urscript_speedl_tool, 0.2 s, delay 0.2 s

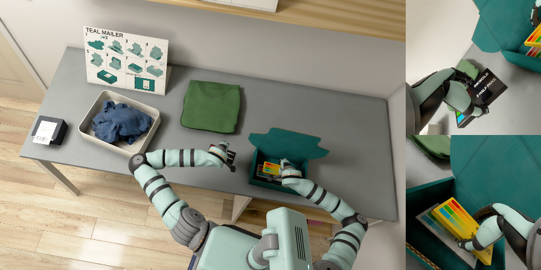R 430 1418 504, 0 100 0, 22 0 97, 47, tips 13 9 105, 18 68 105, 3 68 106. L 154 1334 545, 0 100 0, -34 0 -94, 51, tips 13 -8 105, 17 -71 105, 3 -71 105. Base. Camera 1496, 5 90 43, 100 -5 0

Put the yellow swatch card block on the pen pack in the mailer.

speedl(in_tool([0.001, 0.001, 0.058, 0.00, 0.00, 0.00]), a=5) # right
rq_move(155) # right
set_thumb([0.000, 0.000, 0.000]) # right
set_index([0.000, 0.000, 0.000]) # right
set_middle([0.000, 0.000, 0.000]) # right
speedl(in_tool([0.047, -0.017, 0.024, -0.02, 0.00, -0.16]), a=5) # left
rq_move(142) # left
set_thumb([0.000, 0.000, 0.000]) # left
set_index([0.000, 0.000, 0.000]) # left
set_middle([0.000, 0.000, 0.000]) # left
set_base([0.000, 0.000, 0.00])
